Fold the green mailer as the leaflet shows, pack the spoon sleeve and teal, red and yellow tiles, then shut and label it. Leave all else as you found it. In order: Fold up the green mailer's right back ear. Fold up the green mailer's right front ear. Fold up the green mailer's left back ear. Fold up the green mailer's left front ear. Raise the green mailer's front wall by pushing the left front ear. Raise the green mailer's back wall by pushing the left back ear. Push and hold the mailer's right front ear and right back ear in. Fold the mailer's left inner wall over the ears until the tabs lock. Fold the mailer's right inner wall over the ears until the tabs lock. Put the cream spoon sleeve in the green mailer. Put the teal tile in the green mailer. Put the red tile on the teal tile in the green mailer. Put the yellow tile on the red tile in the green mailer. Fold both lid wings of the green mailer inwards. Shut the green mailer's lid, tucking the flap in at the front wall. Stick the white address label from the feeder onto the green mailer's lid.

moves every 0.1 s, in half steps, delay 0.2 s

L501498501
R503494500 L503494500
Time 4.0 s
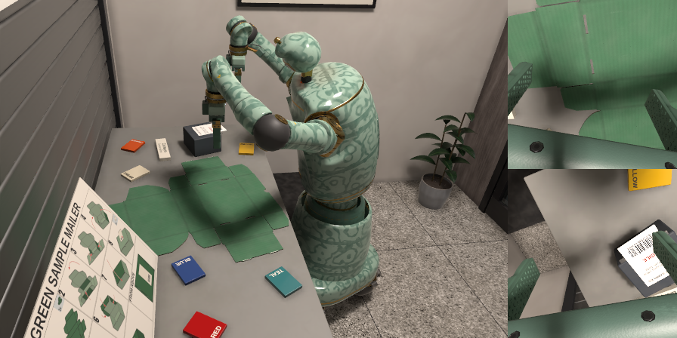C532 R493644625500600499505499400110e500611693 L480653536500600501505501400110e519616478

R504484501e510482501 L503484500e511476503
R506470500e518464501 L504470499e520456506
R506456500500500503500e523452500 L507454501500500503500e523444509
R506446500e524446499 L506446500e521440510
R503446500e527444499 L501444501e520438511
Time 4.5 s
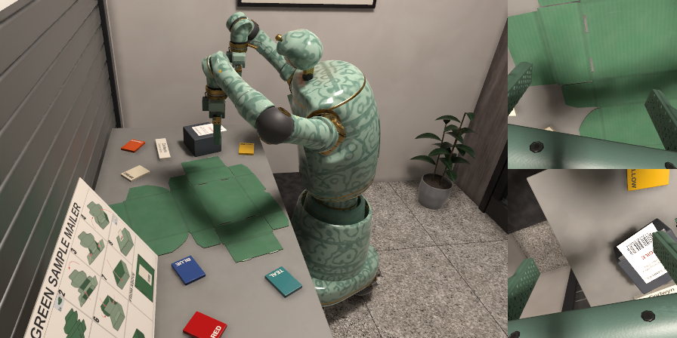C532 R494639625500600499505499400110e502607693 L480649536499600501505501400110e521612479

R503454500e521450499 L501454501e516446510
R501456501e521452499 L501456501e514450509
R500460500e518454499 L501460499e514452509
R501458499e518454499 L501458499e514452509
R501458499e518454499 L501458501e513452510
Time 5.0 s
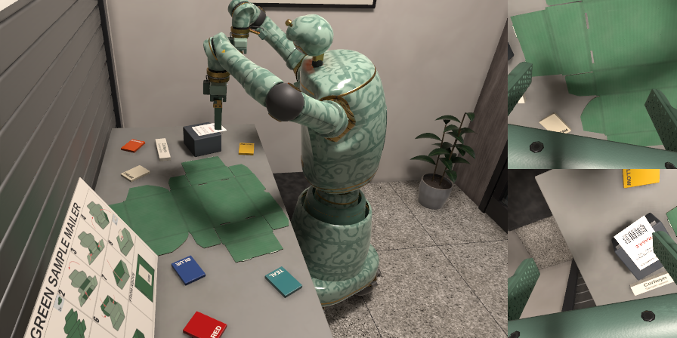C532 R494627625499600499505499400110e508593693 L481636536499600501505501400110e526597482

R500456500e520452497 L501456501e513452510
R501460501e517456497 L500460500e511456509
R501460501e516458499 L500460500e510458507
R500460500e516456499 L500460500e510456510
R499460499e516456496 L500460500e510456510
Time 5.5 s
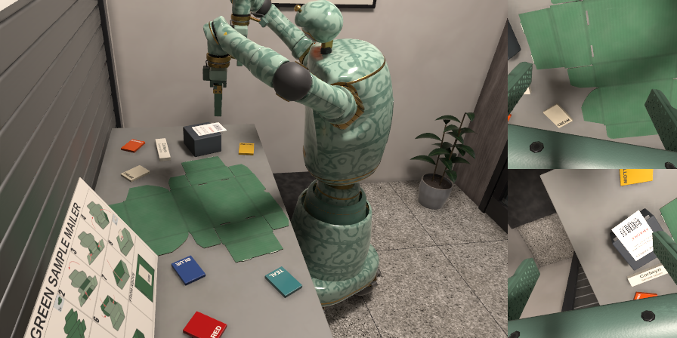C532 R494616625499600499505499400110e513581692 L481626536499600501505501400110e529584484

R500464500e514460497 L500464500e508460509
R499466501e513460499 L500466500e507460507
R499466501e513458499 L499468501500500500500e507458507
R500474500500500500500e511462497 L499474501e506462509
R499488499e506478497 Le503478506
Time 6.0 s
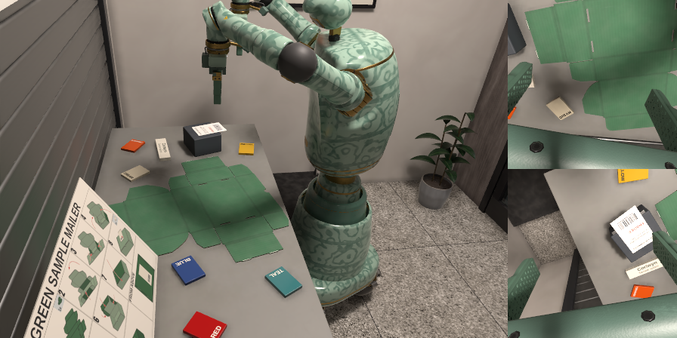C532 R493606625499600499505499400110e517570691 L480616536499600501505501400110e532574486

hold
L499500499
R500496500500500500500 L500496500500500500500
hold
hold
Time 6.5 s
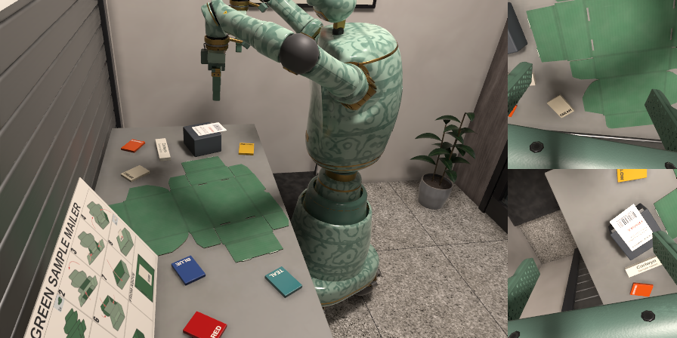C532 R493605625499600499505499400110e518565691 L480614536499600500505501400110e532569487

B500504504
B500513516
B499525531
B497537546
B496546557
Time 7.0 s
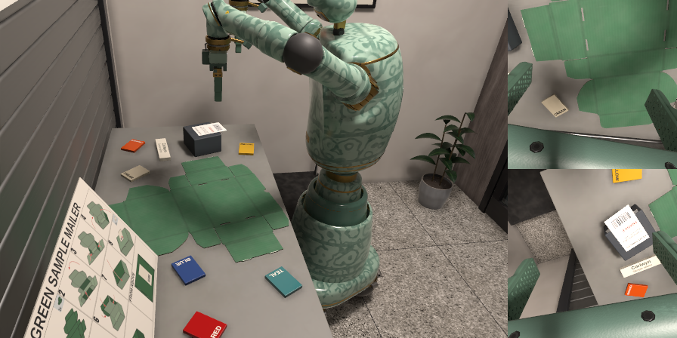C532 R492604620499600499508499400110e517565687 L482614530499600500508500400110e534568484

B496551564
B496553566
B496551563
B497545557
B498536546
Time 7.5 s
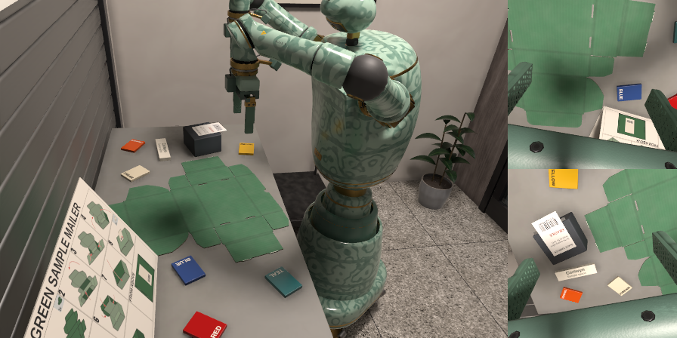C532 R494604571500600499529500404110e504565645 L503614481499600500529500404110e562568450

B498525531
B499513515
hold
hold
hold
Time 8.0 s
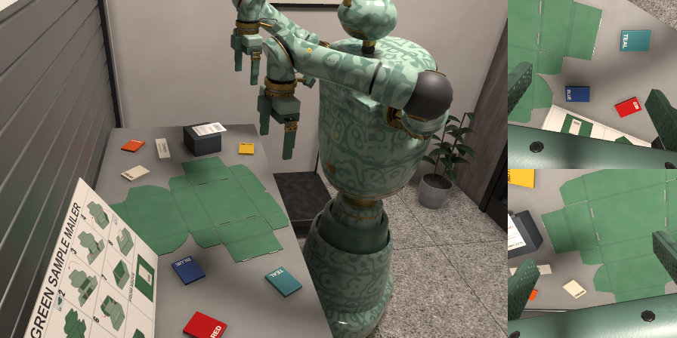C532 R501604544499600500540500408110e501565615 L520614457499600500540501409110e586568430

hold
hold
hold
hold
hold
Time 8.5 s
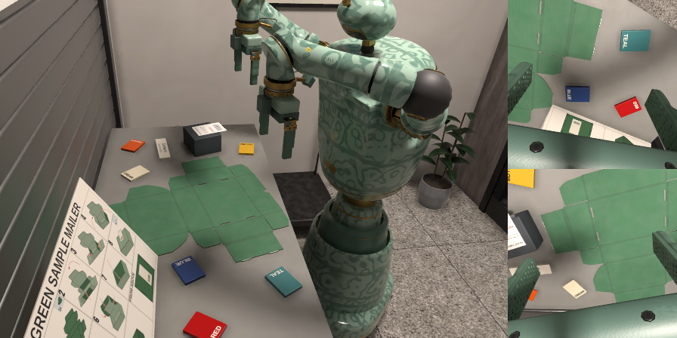C532 R500604545500600499540500408110e501565615 L519614457499600500540500409110e586568430

hold
hold
R503500500499502499500
R506504497497504494500
R511508492496508490500e496508501
R514510486493512484500e494510503
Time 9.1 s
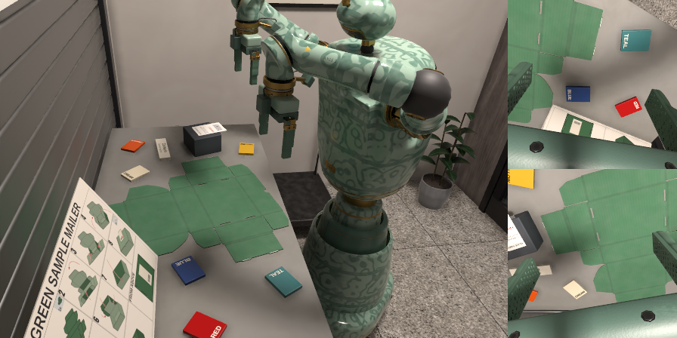C532 R501604545500600499539499408110e501565615 L519614457499600500540500408110e585568430

R518512485492516480500e493512501
R524512482490520476500e490518504
R528512477489524469500e487524504
R531510472487530462500e486530508
R534506466487536456500e486532508
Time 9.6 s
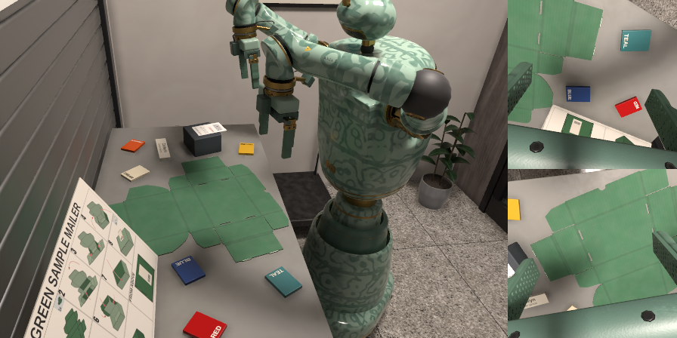C532 R505607541516598491525487404110e499568616 L519614458499600500540500408110e585568430

R538502462489540452500e486534508
R538494459490546445500e484538507
R534484455493552436500e484544513
R528474452496556425500e486546514
R519464448502560417500e486548514
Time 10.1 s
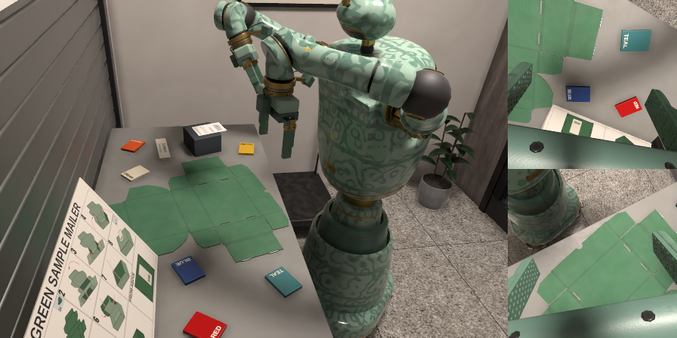C532 R514608531549582470482476405110e495577617 L519614457499600500540500408110e585568430

R502454445507564408500e487552515
R483448446513566400500e489556517
R459446447517566390500e491556520
R432448449522566380500
R404460454527564371500
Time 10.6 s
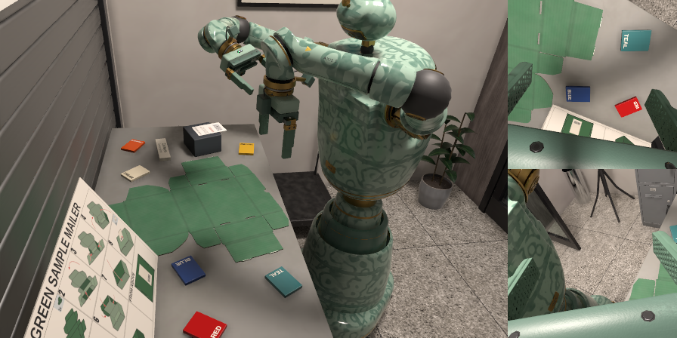C532 R514598517570534438430519431110e492589620 L519614457499600500540500408110e585569430

R379478463530560363500
R354500472530558354500
R339530482529556347500
R332564492529556342500
R339602499528554343500
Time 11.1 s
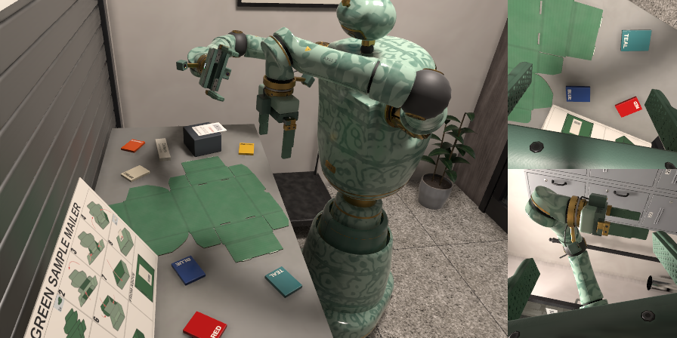C532 R485592508535484408482596477110e491603625 L519614457499600500540500408110e585568430

R361628502526552353500
R393646502527550366500
R429648503530548383500
R459644504533544400500e500538483
R476634510534542415500e497528477
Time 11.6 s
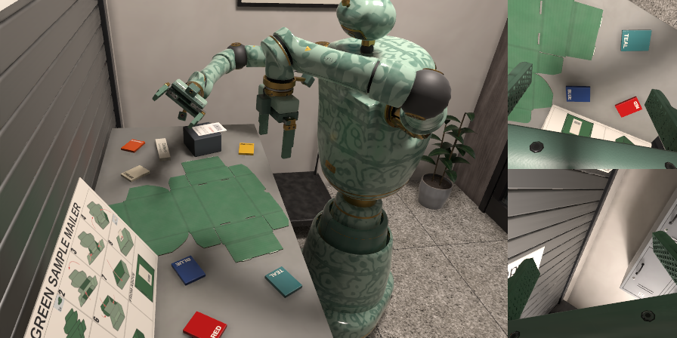C532 R450621508473502404584550478110e492614627 L519614457499600500540500408110e585568430

R487620518536540428500e497520475
R496612530537538435500e497516475
R500598542538538442500e497510477
R500588554540538446500e497508480
R501574561540536452500e497506480
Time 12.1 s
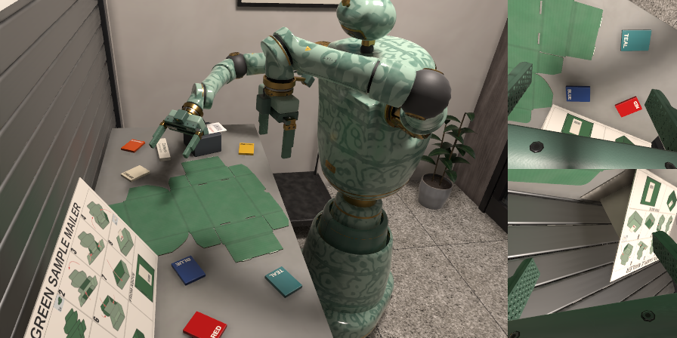C532 R445653513460552424587496451110e492621622 L519614457499600500540500408110e585568430

R505564568538532456500e499504484
R510552569537530461500e499504487
R512542569536528465500e499502487
R515532567534524469500e497502489
R515522564533520473500e497500489
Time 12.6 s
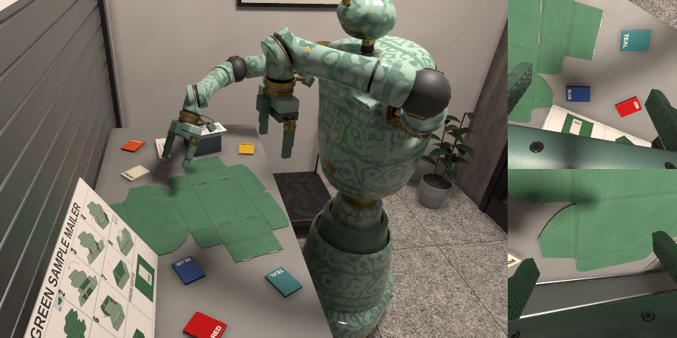C532 R446671529471586457563484424110e492624618 L519614458499600500540500408110e585568430

R515516558530518476500e497502489
R515510552527514479500e499502487
R515508547524512482500e499500490
R513504541521510485500e500500492
R511502537517508486500e499500493
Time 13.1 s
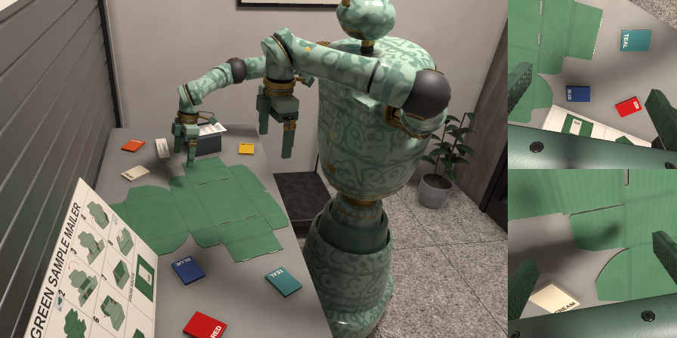C532 R451677544488598484546491412110e491625616 L519614457499600500540500408110e585568430

R510500530514506489500e500500494
R508498523511504492500e499498496
R507498516510502493500e500500494
R504498513507502496500e499502496
hold
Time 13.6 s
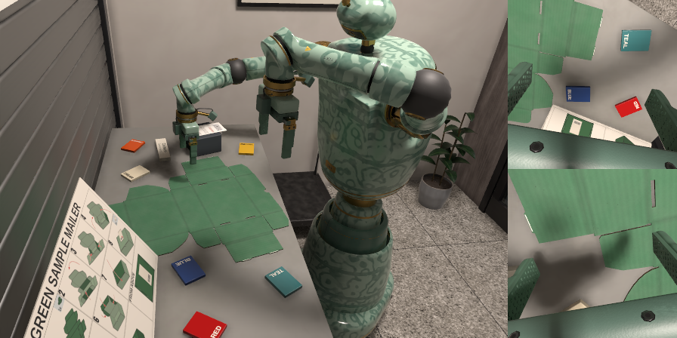C532 R453677552498600497540498409110e491624615 L519614458499600500540500408110e585568430

R501498504501500499500
R501498501
hold
hold
hold
hold
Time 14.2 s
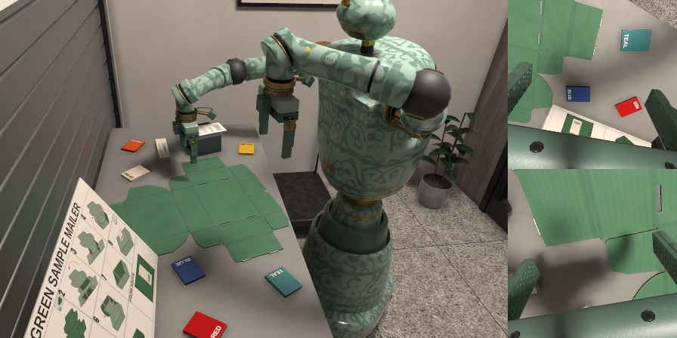C532 R454677553500600500540500408110e491625614 L519614457499600500540500408110e585568430

R503498500
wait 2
L499504501
L487530504
L476562507
L463590508
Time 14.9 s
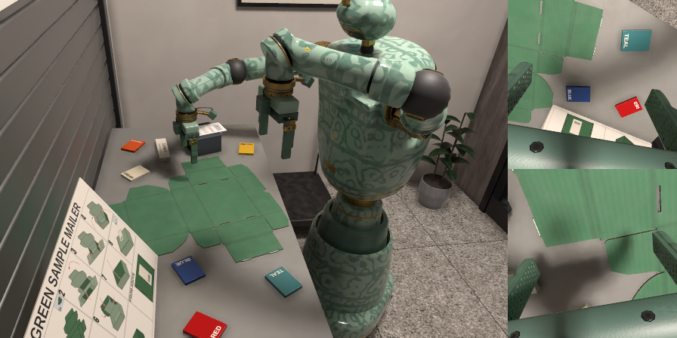C532 R454677553500600500540500408110e491625614 L519615458499600500540500409110e585569430

L456604510
L455612511
L453614513
L453612513501500501500
L453612513
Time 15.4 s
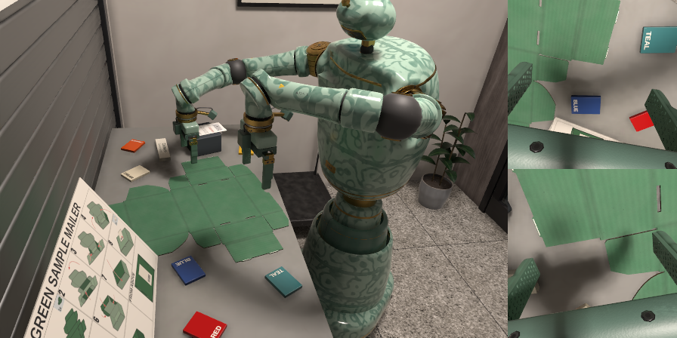C532 R454677553500600500540500408110e491625614 L508640460500600500540500408110e575580430

L453612513
L455610511
L459598510
L466580508500502503500
L480548506
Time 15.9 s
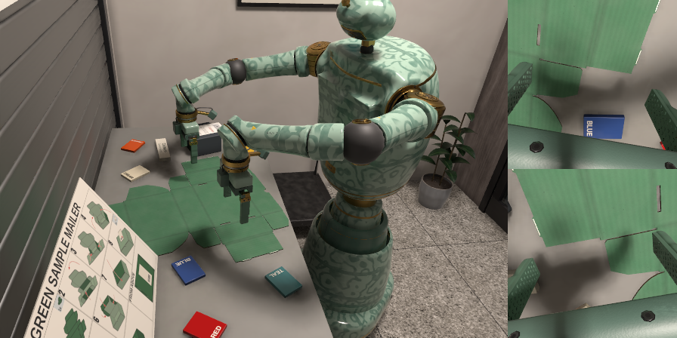C532 R454677553500600500540500408110e491625614 L497669463501600500540500408110e562597435

hold
hold
hold
hold
hold
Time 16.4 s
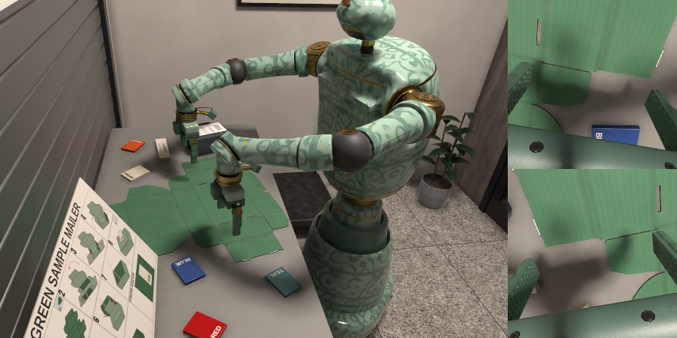C532 R454677553500600500540500408110e491625614 L493677463500600500539500408110e558605438

L500498500
L500496500
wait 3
R492510497500500500460 L501508530500500500465
R483522494500500500460 L503518559
R476532493500500500460 L502528585
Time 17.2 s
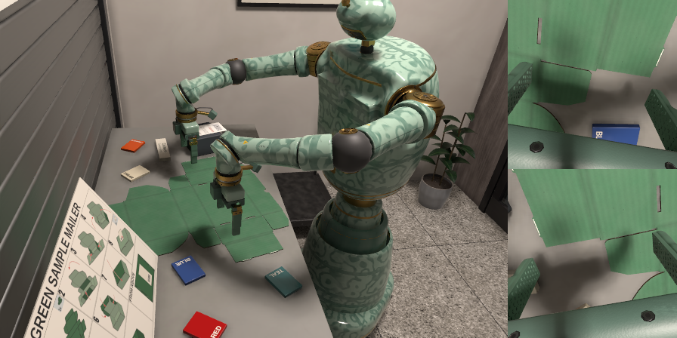C532 R454677553500600500540500408110e491625614 L493677463500600500539500408110e558604438

R472534491500500503460 L502530596500498500500
R470536490500500503460 L504532600
R470536490499500501466 L502532599
R473538490 L502534588
R477536491 L503534571
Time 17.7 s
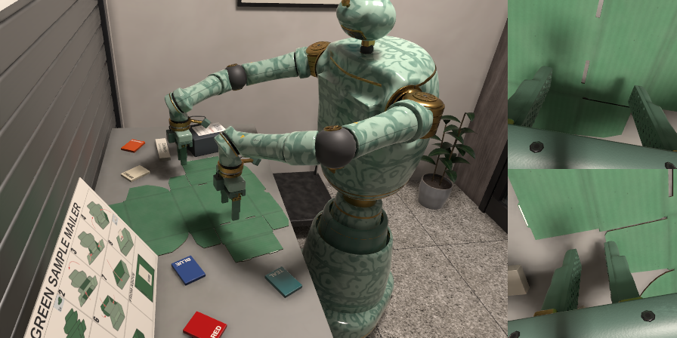C532 R448685551500600500540500408024e491628608 L493684484500600500540500408075e551607447

R487530493 L503532542
R496524496 L501528518
R499520499 L501526504e497512508
R501516499 L501522501
R501508499 L501512501
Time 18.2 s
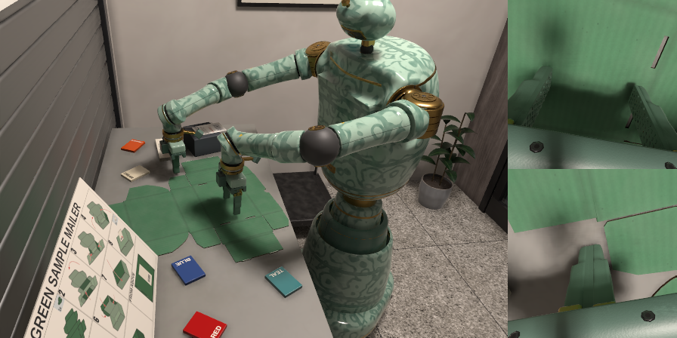C532 R443694549500600500540500408000e492632601 L493692499500600500540500408075e545613456

L501504501
hold
hold
R506502497 L501510499
R510500493 L500518500
R510500487 L501520499
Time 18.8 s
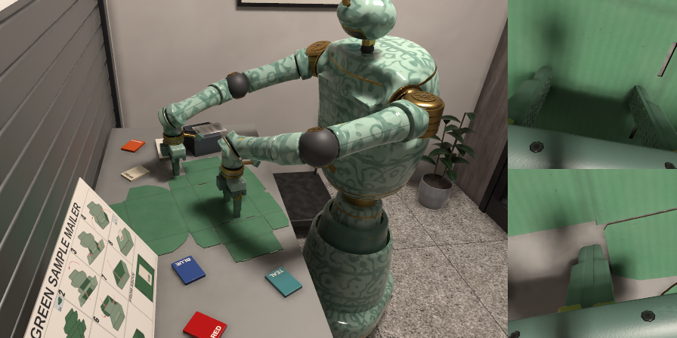C532 R443696549500600500540500408000e493633600 L493695499500600500540500408075e545614457

R507502484
hold
R503502489 L500520500
R503502489
hold
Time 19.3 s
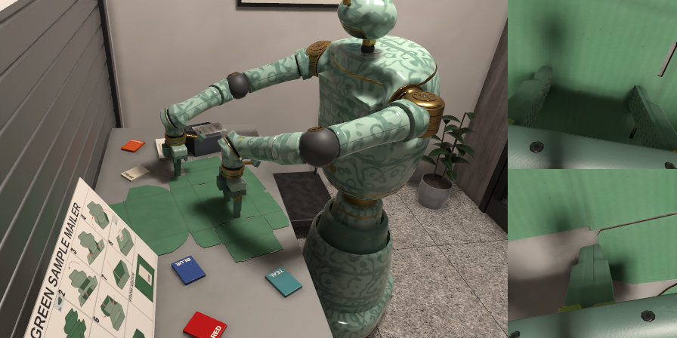C532 R444696548499600501540501408000e493633600 L493696499499600499540500408075e545614457

hold
R503500492
R501494493
R501484493
R503474489
R506462483499498499500
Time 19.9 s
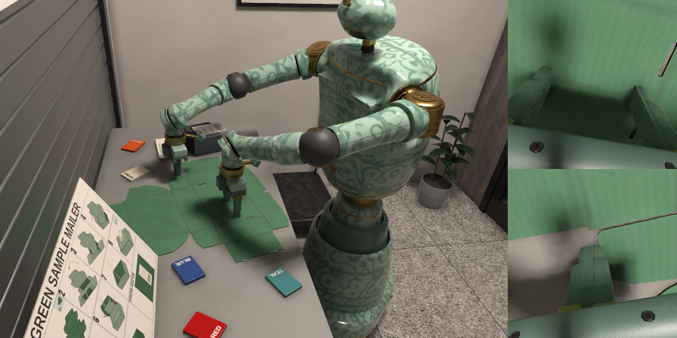C532 R444695548499600501540501408000e493633600 L493696499500600499540500408075e545614457

R509454477
R513454468
R517460460
R519468453
R523480449
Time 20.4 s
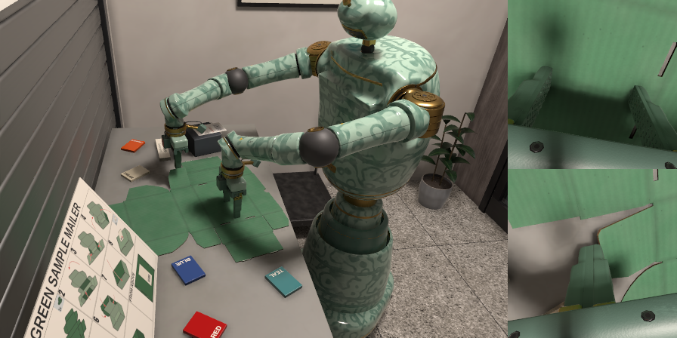C532 R446685544499600501540501408000e491628599 L493696499499600499540500409075e545614457

R524494445496500499500
R527508439493500496500
R530526434483500491500
R527528434476500490500 L501520499501500499500
R523542449482500493500
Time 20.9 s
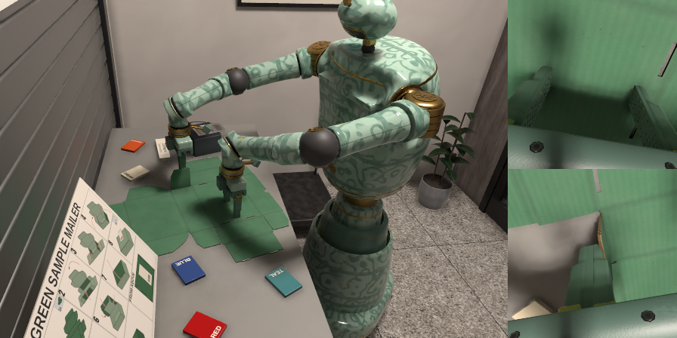C532 R452681531501600498540498408000e492626592 L493696499500600499540500409075e545614458

R514554466
R506554483
R501542493
R499526499
hold
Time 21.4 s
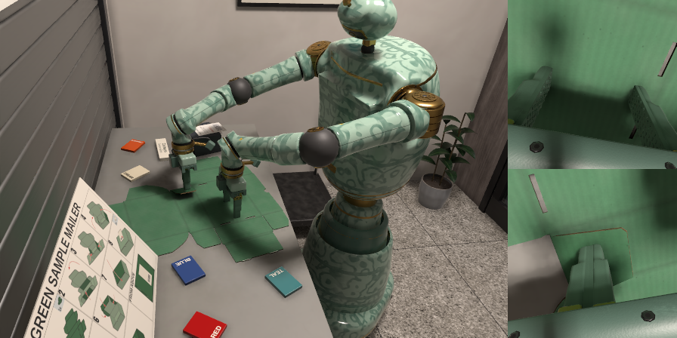C532 R456692521505599488540487409000e495633586 L493696499500600499540500409075e545614458

hold
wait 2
R504482504
R513462510503500500500
R525450523507500501500
R539452537508498503500
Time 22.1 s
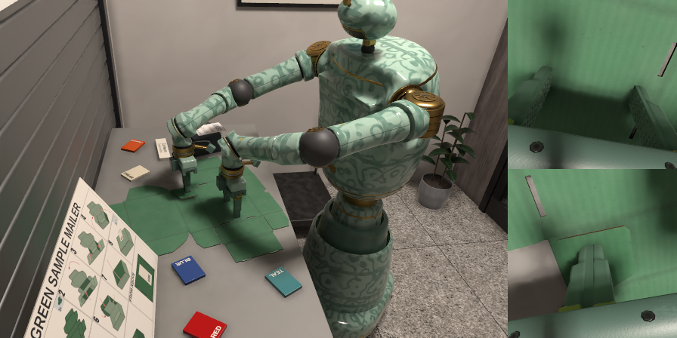C532 R456693522505599488540487409000e495634587 L493696499500600499540500409075e545614458

R556466560508500503500
R569482581510500501500
R567498596508500500500
R560508604507500499500
R553514608506500500500
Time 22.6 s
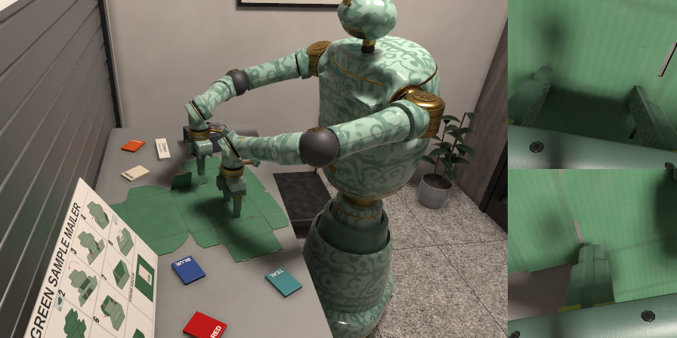C532 R468683533501600494540494409000e492630604 L493696499500600499540500409075e545614458

R552516609506500500500
R553516608
R550520599506500497500
R544536575
R532552544
